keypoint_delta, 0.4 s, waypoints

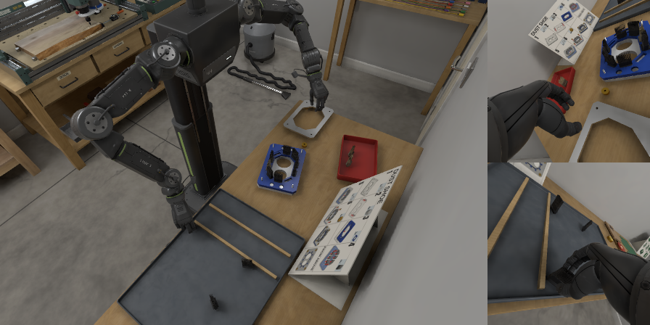R -247 974 506, 0 100 0, 39 0 -92, 26, tips 13 20 105, 20 59 106, 6 58 105, -8 34 56, -18 33 50. L 273 872 1017, 0 100 0, -40 0 92, 30, tips 13 -18 105, 20 -61 105, 6 -61 105, -9 -33 56, -18 -32 50. Base. Camera 1873, -4 78 63, 100 5 0

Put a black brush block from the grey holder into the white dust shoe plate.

R500503500506501486495501514t500506500i500491500m500491500l500500500 L500500500498500504502500496t500500500i500500500m500500500r500500500l500500500 B500500500
